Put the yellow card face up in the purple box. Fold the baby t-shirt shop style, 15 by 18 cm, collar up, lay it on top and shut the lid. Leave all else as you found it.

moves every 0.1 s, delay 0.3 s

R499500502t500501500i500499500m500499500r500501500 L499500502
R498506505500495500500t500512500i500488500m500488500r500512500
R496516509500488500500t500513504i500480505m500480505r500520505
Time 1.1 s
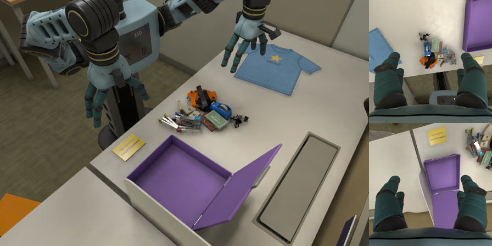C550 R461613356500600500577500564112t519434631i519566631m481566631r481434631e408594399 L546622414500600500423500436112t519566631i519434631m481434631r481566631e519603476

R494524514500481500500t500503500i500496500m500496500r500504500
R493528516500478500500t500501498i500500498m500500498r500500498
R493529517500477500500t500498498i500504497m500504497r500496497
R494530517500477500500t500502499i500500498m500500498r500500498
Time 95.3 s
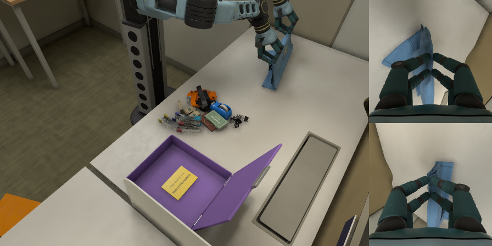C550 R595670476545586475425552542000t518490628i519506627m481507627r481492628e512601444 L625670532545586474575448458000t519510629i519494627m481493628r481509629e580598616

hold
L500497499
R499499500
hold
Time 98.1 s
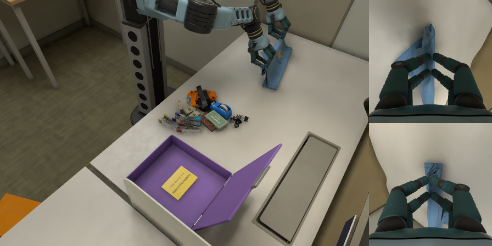C550 R588679480545586475425552542000t518490628i519506627m481507627r481492628e512605444 L619679536545586474575449458000t519510629i519494627m481493628r481509629e580601618

R488512506500500499500 L488512507
R487511506 L488512506
R487511506 L487511506
R488511506 L488511506500500499500
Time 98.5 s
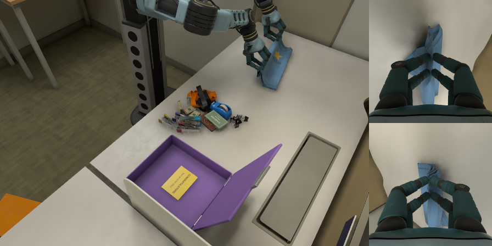C550 R585683482545586475426552542000t518490628i519506627m481507627r481492628e512606444 L615683538545585474575448458000t519510629i519494627m481493628r481509629e580603620

R489511505 L489511506
R490511505 L490511505
R491511504 L491510504
R491510504 L491510504
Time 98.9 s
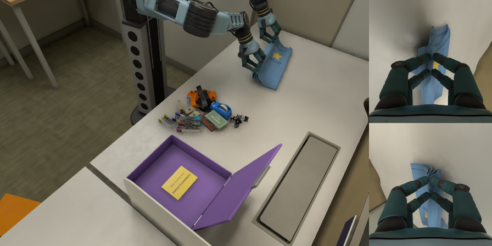C550 R581687484546585475426552542000t518490628i519506627m481507627r481492628e512608444 L611687540546585474574448458000t519510629i519494627m481493628r481509629e579605621

R491510504 L491510504
R491509504 L491509504
R491510504 L491509504
R492510504 L491510504
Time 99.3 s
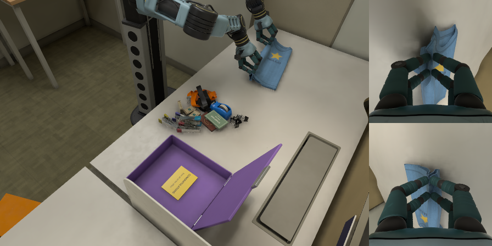C550 R578691486546585475426552542000t518490628i519506627m481507627r481492628e512610444 L608691542546585474574447458000t519510629i519494627m481493628r481509629e579607622

R493509503 L492509504
R493508503 L493508503e498509504
R493508503 L493507503
R493508503 L493507503
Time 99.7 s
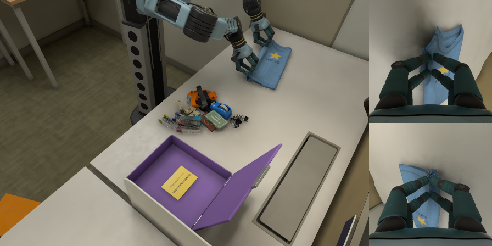C550 R576695487546585475426552542000t518490628i519506627m481507627r481492628e512612445 L606695543546585474574447458000t519510629i519494627m481493628r481509629e578609623

R494507503 L494507503
R494506502 L494507503
R496504501
L497502501
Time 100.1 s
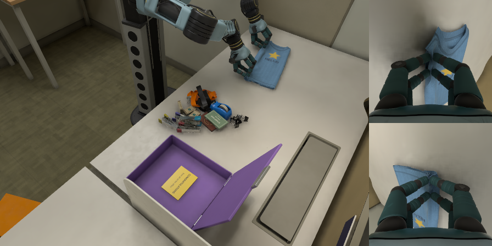C550 R574698488546585475426552542000t518490628i519506627m481507627r481492628e513614445 L604698544546585474574447458000t519510629i519494627m481493628r481509629e578611624

hold
hold
hold
hold
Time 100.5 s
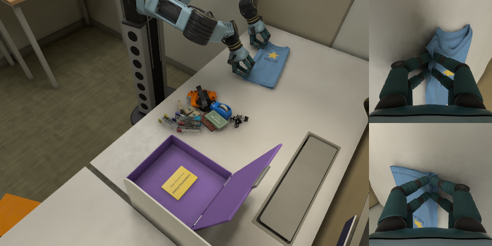C550 R573699489546585475426552542000t518490628i519506627m481507627r481492628e513616445 L603699545546585474574447458000t519510629i519494627m481493628r481509629e577613624

hold
R498499501t500521489i500471480m500470479r500531478 L498498500500500501500t500478487i500529479m500531478r500467476
R498498501500500501500t500511496i500484492m500483492r500518491 L498497500501500502500t500488495i500516492m500518491r500481490
R497497501501500502500t500499501i500502501m500501501r500500501 L498497500501500502500t500500501i500499502m500500501r500499500
R497497501501500502500t500489503i500515504m500514504r500487503 L498497501501500502500t500511502i500486504m500487503r500512502
R497497500501500502500t500484502i500519503m500519503r500483502 L498497501501500502500t500515502i500481504m500482503r500517502
R498497500501500502500t500486502i500517503 L498497501501500502500i500483502m500483502
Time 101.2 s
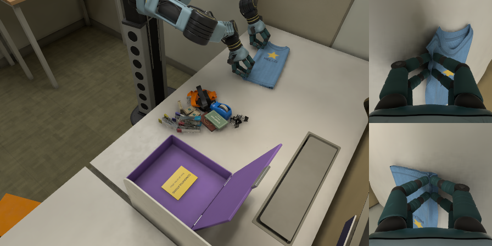C550 R572699489545586475426552542000t518490629i519507628m481507628r481492629e513616445 L602699545545586475575449458001t519510629i519493627m481492628r481509629e577612624

R498497500501500502500t500495501i500509501m500509501r500493501 L498497500t500505501i500492501m500492501r500507501
R497498501501500502500i500506501m500506501r500499500 L497498500501500502500r500501500
R497498501501500502500t500502500i500505501 L497498501501500502500t500499500i500497500
R497498501501500502500 L497497501502500502500
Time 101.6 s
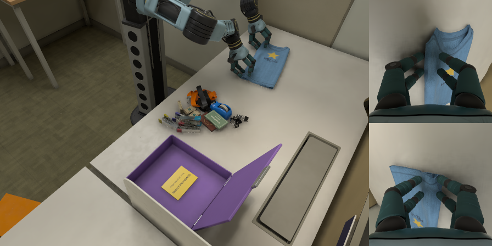C550 R572698489543587476424549543029t518475631i519521630m481521631r481477631e512615445 L602698545543587476576451458030t519524631i519478631m481478631r481523631e577611625

R495496501501500502500 L495495502502500502500i500498500
R493494503502500503500e500494499 L493493503502500502500i500501500m500501500
R492493504502500503500i500501500m500501500 L492492504502500503500
R491492504502500503500i500498500m500498500 L491492504502500503500
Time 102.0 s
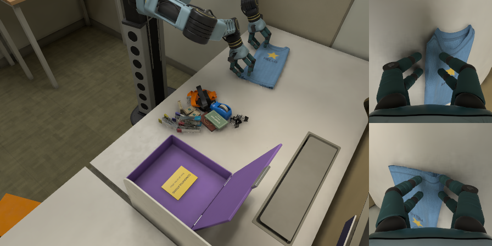C550 R571697490541588477423547543032t518477631i519525631m481524631r481477631e512614445 L601697546540589477577454457032t519524631i519475631m481476631r481523631e577611625

R491492504502500503500 L491492504502500503500
R491491504502500504500t500494500i500504500m500504500r500494500 L491491504502500504500t500506500i500495500m500494500r500506500
R491487504503500506500t500490500i500508500m500509500r500490500 L492486504503500506500t500510500i500490500m500490500r500510500
R491482505504500508500 L492481504504500508500i500491500
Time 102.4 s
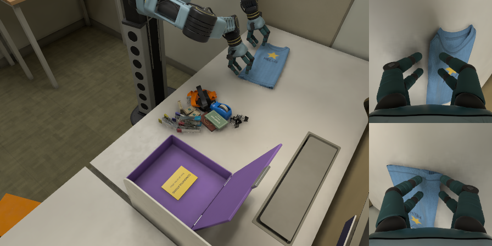C550 R569695491538590479421543544032t518477631i519525631m481525631r481477631e512612444 L599695547537590479579457456031t519523631i519477631m481477631r481523631e577610626

R491478505506500509500e497494497 L493478504505500509500e500486500
R491476504506500510500e496487495 L493477503506500510500
R491476504506500510500 L493476503506500510500r500501500
R491477503506500510500 L493477503506500510500
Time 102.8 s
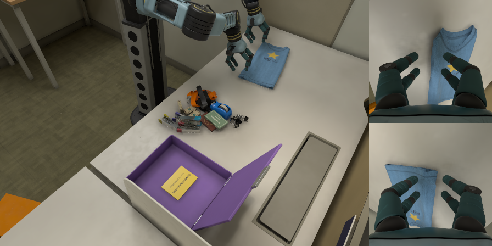C550 R566690493531593482419536546047t518468631i519531631m481531631r481469631e511610443 L596690549531593482582464454048t519532631i519469631m481469631r481532631e576608628

R494484503 L494483502504500507500
hold
L498497500
R499499500
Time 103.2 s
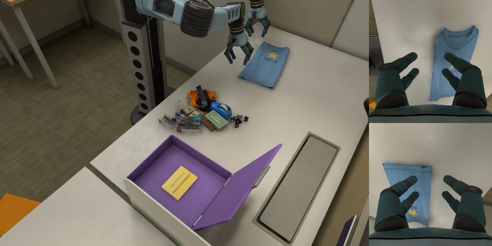C550 R563683494520597489415523548049t518467631i519532631m481533631r481467631e510606441 L594683550520597489585477453050t519533631i519467631m481467631r481533631e576603627

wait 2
R499499499 L499499499
R498500498 L499499498500501500500 B500500502
R497500497 L499499496 B500500504
R496500496500501500500 L499500495500501500500 B500500505
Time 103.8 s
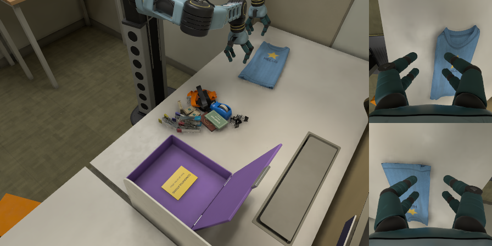C550 R562681495518598490415521548049t518467631i519532631m481533631r481467631e509605441 L593681550518598490585479452050t519533631i519467631m481467631r481533631e576602627

R496499495500502500500 L499500493500502500500 B500500507
R495499493500502500500 L499500491500502500500 B500500509
R494499491500503500500 L499499489500503500500 B500500511
R493500490500503500500 L499499487500503500500 B500500512
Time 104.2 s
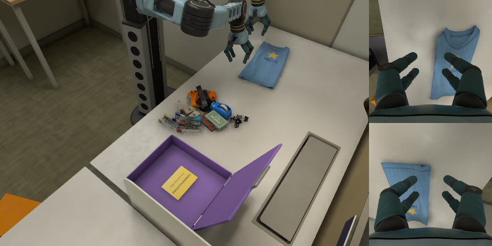C550 R562681495518598490415521548049t518467631i519532631m481533631r481467631e510605441 L593681550518598490585480452050t519533631i519467631m481467631r481533631e576602627

R492500489500504500500 L498499486500503500500 B500500514
R492500488500504500500 L499499484500504500500 B500500515
R491499487500504500500 L499499483500504500500 B500500517
R490499486500504500500 L499499481500505500500 B500500518
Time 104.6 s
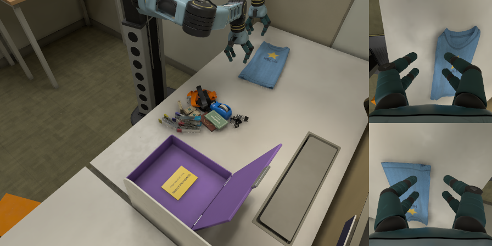C550 R563681495518598490415521548049t518467631i519532631m481533631r481467631e511605440 L593682550517598490586480452050t519533631i519467631m481467631r481533631e575602627

R489500486500505500500 L498499480500505499500 B500500519
R489500485500505500500 L498499479499505499500 B500500520
R489500484500505500500 L499499478499505500500 B500500521
R488499483500505500500 L499500477500505500500 B500500522
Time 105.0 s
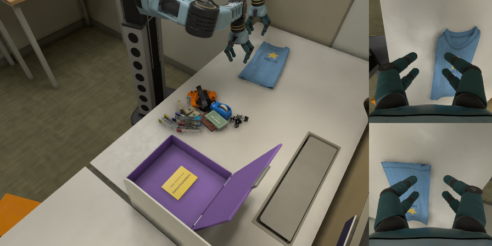C550 R563681495518598490414521547049t518467631i519532631m481533631r481467631e513605439 L593681551517598490586480452050t519533631i519467631m481467631r481533631e574601627

R488499482500506500500 L499500476500506500500 B500500523
R487500482499506501500 L498500475500506500500e509498476 B500500524
R487500482499506501500 L498499475500506500500 B500500524
R487500482500506500500 L499499475500506499500 B500500524
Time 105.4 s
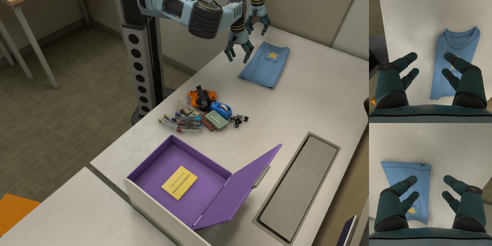C550 R563681495519598491414521547049t518467631i519532631m481533631r481467631e516605437 L593681551518598490586480453050t519533631i519467631m481467631r481533631e572602627

R487500481500507500500e484496487 L499499475499506499500 B500500524
R487500481500507500500 L499499474499506500500 B500500524
R487499481500506500500 L498499474499506500500 B500500524
R487499482500506500500 L499499475500506500500 B500500524
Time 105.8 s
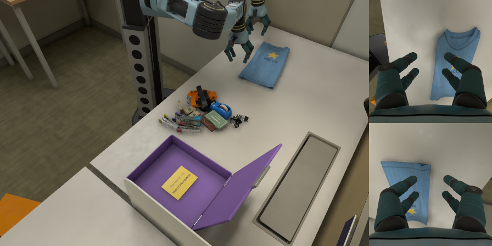C550 R563681495518598490414521547049t518467631i519532631m481533631r481467631e519604436 L593681551518598491586480453050t519533631i519467631m481467631r481533631e569601626

R487499482500506500500 L498499475500506500500 B500500524
R488500482499506500500 L499499476500506500500 B500500523
R488500482499506501500 L499500477500506499500 B500500522
R488500483500505501500 L499500478499506499500e505499481 B500500522
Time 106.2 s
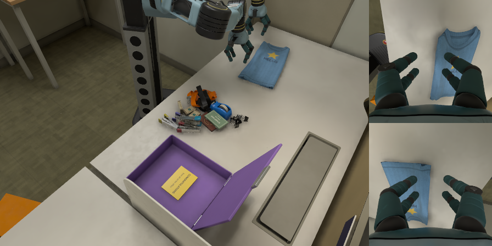C550 R563681495518598491414521547049t518467631i519532631m481533631r481467631e521604435 L593681551518598490586480453050t519533631i519467631m481467631r481533631e566602626

R489499484500505500500 L499500478499505500500 B500500521
R489499485500505500500 L499499479499505500500 B500500520
R490499486499505500500 L499499480500505500500 B500500518
R490500487500505500500 L499499482500505499500 B500500517
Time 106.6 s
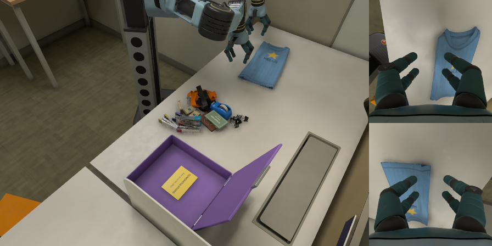C550 R563682495518598491414520547049t518467631i519532631m481533631r481467631e524604434 L593682551518598490586480453050t519533631i519467631m481467631r481533631e563603626

R491500488500504500500 L499499484500504500500 B500500516
R492500489500504500500 L499499485500504500500 B500500515
R493499490499503500500 L498499486500503500500 B500500513
R494499491499503500500 L499500488499503499500 B500500511
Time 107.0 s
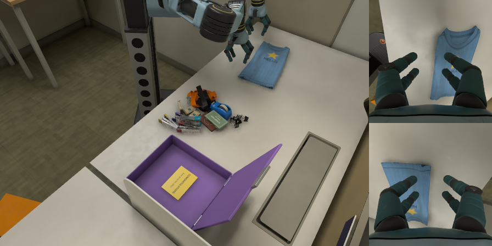C550 R563681495518598490415520548049t518467631i519532631m481533631r481467631e525605433 L593681550518598490585480452050t519533631i519467631m481467631r481533631e561603624

R494499493500503500500 L499500490 B500500509
R495500494 L499500492500502500500 B500500508
R495500496500502500500 L499499494500502500500 B500500506
R497500497 L499499496 B500500504
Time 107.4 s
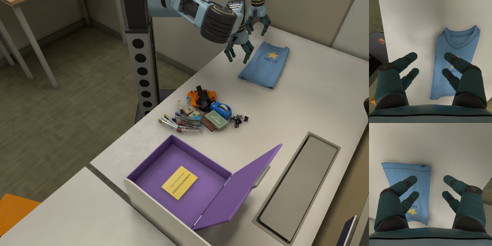C550 R563681494518598490415521548049t518467631i519532631m481533631r481467631e525605432 L593681550518598490585480452050t519533631i519467631m481467631r481533631e559603624

B500500502
R499499500 L499500499
R499499500
hold
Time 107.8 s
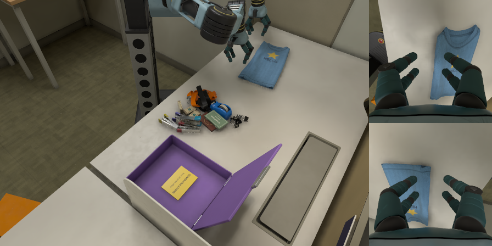C550 R562682494518598490415520548049t518467631i519532631m481533631r481467631e525605432 L593681550518598490585480452050t519533631i519467631m481467631r481533631e558604623

hold
L499499501
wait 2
R508499500500494501500 L498500497498494500500
R517499499500488503500 L496500494495488499500
R523499499500483504500 L495500492494484499500
R525499499501481505500 L495499491493482499500
R525499499501481505500 L495499491493482499500
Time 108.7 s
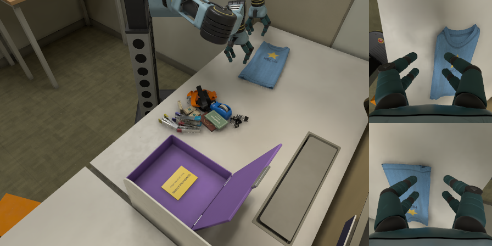C550 R563681494518598490414520547049t518467631i519532631m481533631r481467631e525605432 L593681549518598490586479453050t519533631i519467631m481467631r481533631e558604623

R525499498501481505500 L495499491493482499500
R525499498501481504500 L495499491493482499500
R525499498500481504500 L496499491493482499500
R525499499500481504500 L495499491493482499500
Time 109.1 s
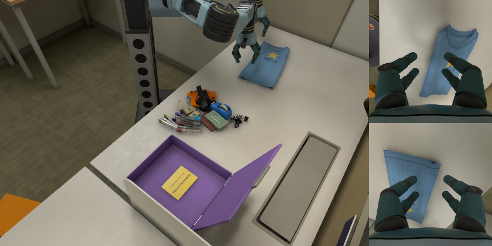C550 R571681493513599494405514528049t518467631i519532631m481533631r481467631e527605433 L592681546521597486593476473050t519533631i519467631m481467631r481533631e558605623

R526499499500482504500 L495500491493482499500
R526499499501482505500 L495500491493482499500
R525499499501482505500e516496514 L495500491493483499500
R525499499501481504500e516498514 L495499490493483499500e502501494
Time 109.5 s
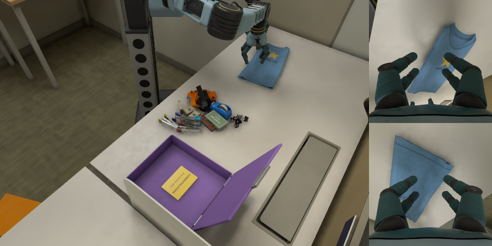C550 R580681492508600498401509506049t518467631i519532631m481533631r481467631e531604436 L591681542526595484596473496050t519533631i519467631m481467631r481533631e558606622

R525499500500481504500 L495499490493482500500
R521501504500481502500 L497500489493482501500
R518504508500481501500 L499504488494482502500
R516505512500481500500 L501505486494483503500
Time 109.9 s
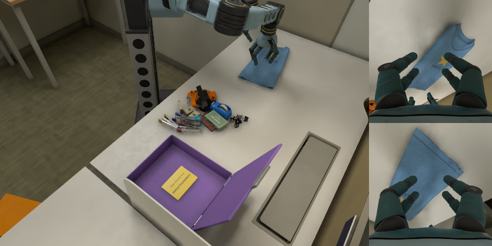C550 R589682492502600500401502484049t518467631i519532631m481533631r481467631e536604440 L589682539530594482595473518050t519533631i519467631m481467631r481533631e558607621

R515505513500481499500 L501505485494483503500
R514505514500482499500 L501504485494483503500
R514506514500482499500 L501505486494483503500
R514506514500482499500 L501505486493483503500
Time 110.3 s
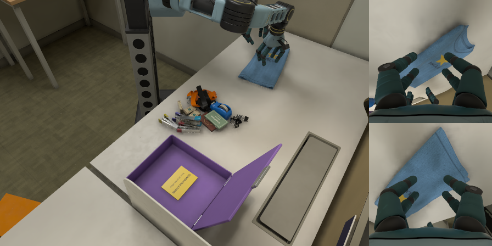C550 R596683494499600500407500462049t518467631i519532631m481533631r481467631e542605445 L589682535532593482589477540050t519533631i519467631m481467631r481533631e559609617

R515506514500481499500 L501505486493483503500
R515506514500481499500 L501505486493482503500
R514506514500481500500 L500504486494483503500
R514506513500481499500 L501504486494483503500
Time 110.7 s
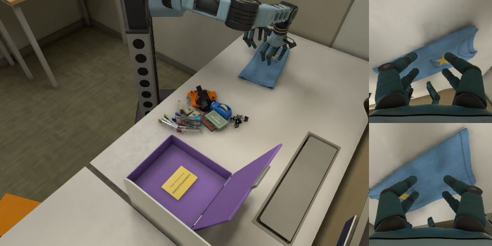C550 R602685498500600500418500443049t518467631i519532631m481533631r481467631e546606451 L590684529532593482579484559050t519533631i519467631m481467631r481533631e559612612

R514506513500482499500 L501504485494483503500
R514506514500482499500 L501505485493483503500
R514505513499483500500 L501505486494483503500
R509503510499487500500 L500503491495488502500
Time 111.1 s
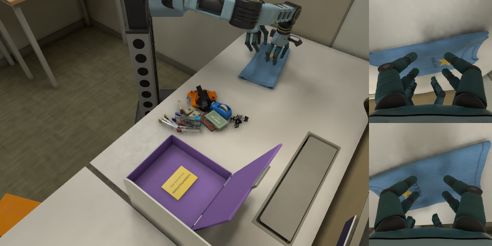C550 R607687503500600500433500426049t518467631i519532631m481533631r481467631e550608457 L591686524532593482566492575050t519533631i519467631m481467631r481533631e558616607

hold
R500500502500498499500
R499499501
hold
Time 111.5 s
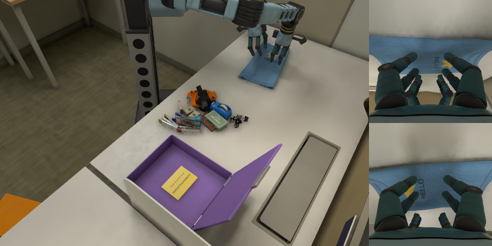C550 R612689507499600500449499414049t518467631i519532631m481533631r481467631e553611463 L591688519532593482550499586050t519533631i519467631m481467631r481533631e558619602

hold
hold
R499499501
R499499502 L499499502
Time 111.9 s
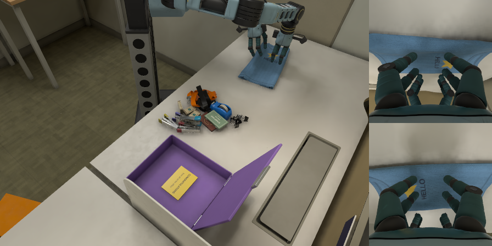C550 R612690507500600500451500413049t518467631i519532631m481533631r481467631e553611464 L591688519533593481549500587050t519533631i519467631m481467631r481533631e558619602

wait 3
R499504501 L501505500
R499510501 L504511498
R499515501 L505515497
R499516500 L505516497
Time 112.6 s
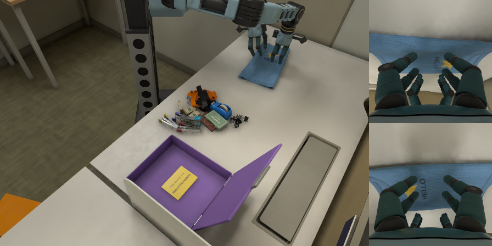C550 R612690508500600500451500413049t518467631i519532631m481533631r481467631e553611464 L591688519533593481549500587050t519533631i519467631m481467631r481533631e558619602

R499514500 L503514499
R499512500 L501511500
R499510500 L499510501
R498510501 L499509501
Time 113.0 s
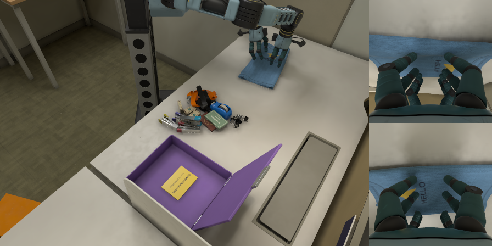C550 R612695508500600500451500413049t518467631i519532631m481533631r481467631e554613465 L593693518533593481549500587050t519533631i519467631m481467631r481533631e557622600

L499506501
R499503501
hold
hold
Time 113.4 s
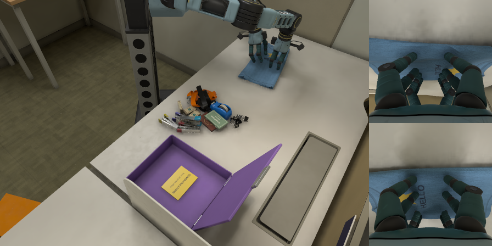C550 R612698508500600500451500413049t518467631i519532631m481533631r481467631e554615466 L593697518533593481549500587050t519533631i519467631m481467631r481533631e556624599

Ri500501500
Rt501500500
L499500501
R499501501 L500501500
L500502500t499500499
R499502500t500499499 L500503500
Ri500501499 L500503500
R499502500 L500504500
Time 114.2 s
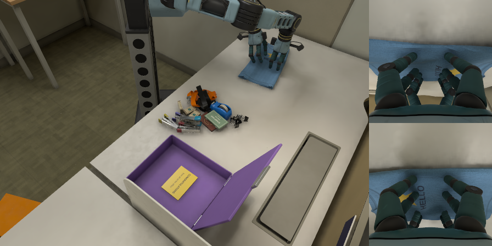C550 R612699508500600500451500413049t519467631i519533631m481533631r481467631e554616466 L594697518533593481549500587050t519533631i519467631m481467631r481533631e556624599

hold
Ri500501500 L500503500t501500501
R499502500t500505500i500492500m500491499r500508499 Lt501495500i500508499m500508499r500492499
R499503500t500517497i500475494m500474493r500526493 Lt501484497i500524494m500525493r500475494
